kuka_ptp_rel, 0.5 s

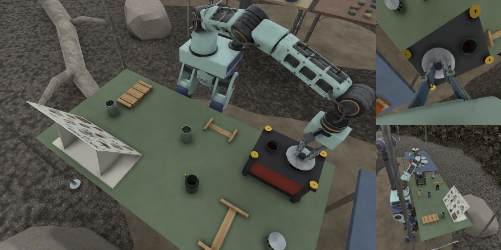R joints -49 65 38 46 -34 78 91, 334 601 210, -1 -1 -100, -26 -97 1, 21. Torso joints 357. Base. Camera 864 450 866, -50 -33 -80, -55 84 0

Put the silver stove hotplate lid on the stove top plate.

PTP_REL {A1 1.27, A2 -0.08, A3 0.00, A4 3.12, A5 0.34, A6 -3.71, A7 0.81}
GRIP(9.8)
